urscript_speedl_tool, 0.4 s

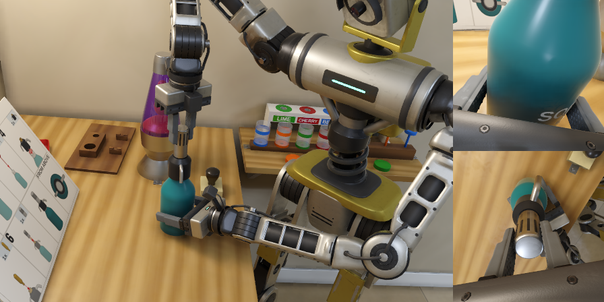R -49 468 821, 0 100 1, 78 0 63, 30. L -58 676 827, -83 23 50, 52 0 86, 81. Base. Camera 728, 6 52 85, 99 -11 0

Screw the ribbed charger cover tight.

speedl(in_tool([0.001, -0.001, 0.000, 0.02, 0.00, 0.02]), a=5) # right
rq_move(116) # right
speedl(in_tool([0.000, -0.001, 0.000, 0.01, 0.02, 0.00]), a=5) # left
rq_move(0) # left
set_base([0.000, 0.000, 0.000])
